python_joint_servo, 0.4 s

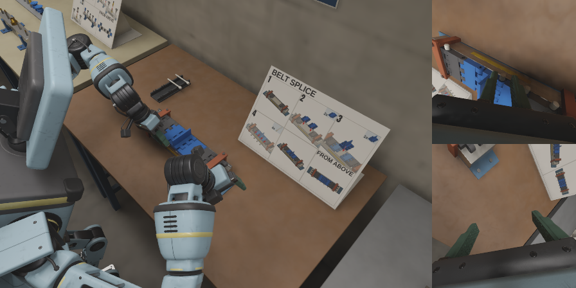R joints 118 58 -62 118 -106 100 -26, 533 -294 1040, 49 -4 -87, 86 -16 49, 100. L joints 132 35 -94 121 -100 66 -72, 485 49 950, 34 -33 -88, -24 88 -42, 24. Torso joints 356. Base. Camera 292 -673 1789, 32 56 -76, 87 -49 0
right.servo_j([2.064, 1.006, -1.078, 2.053, -1.843, 1.741, -0.454])
right.gripper.move(0.100)
left.servo_j([2.310, 0.617, -1.647, 2.107, -1.753, 1.161, -1.260])
left.gripper.move(0.024)
torso.move(0.356)
base.move(0.000, 0.000, 0.000)

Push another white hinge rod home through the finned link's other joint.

left.servo_j([2.392, 0.700, -1.642, 2.064, -1.756, 1.309, -1.033])
left.gripper.move(0.026)
